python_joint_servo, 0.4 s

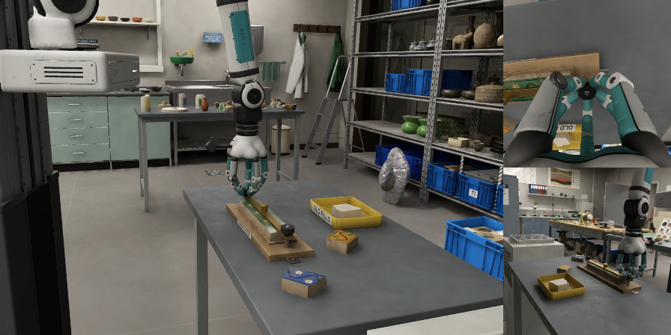R joints -24 52 116 1 12 -22, 445 176 63, -1 0 -100, 71 71 0, 23, tips 0 -19 146, 19 -6 146, 12 15 147, -11 16 146, -20 -6 146. Torso joints 851. Base. Camera 406 -988 397, 4 97 -23, 100 -4 2
arm.servo_j([-0.425, 0.911, 2.028, 0.015, 0.204, -0.376])
arm.gripper.move(0.023)
arm.move_thumb(0.000, -0.019, 0.146)
arm.move_index(0.019, -0.006, 0.146)
arm.move_middle(0.012, 0.015, 0.147)
arm.move_ring(-0.011, 0.016, 0.146)
arm.move_little(-0.020, -0.006, 0.146)
torso.move(0.851)
base.move(0.000, 0.000, 0.000)

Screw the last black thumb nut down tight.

arm.servo_j([-0.425, 0.909, 2.032, 0.013, 0.195, 0.481])
arm.gripper.move(0.008)
arm.move_thumb(0.000, -0.009, 0.140)
arm.move_index(0.004, -0.001, 0.137)
arm.move_middle(0.001, 0.003, 0.137)
arm.move_ring(-0.002, 0.003, 0.137)
arm.move_little(-0.003, -0.003, 0.136)
